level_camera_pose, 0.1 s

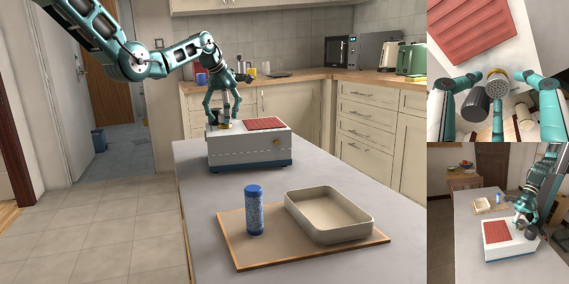R 19 216 976, -1 100 0, -80 0 -60, 66, tips 0 -41 153, 36 21 152, -36 21 152. Base. Camera 1178, -2 29 96, 100 8 0
R505554494499600500420500440066t500500500i500500500m500500500 B500500500

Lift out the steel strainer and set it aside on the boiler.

R505554494500600500420500440064t500503500i497498500m503498500
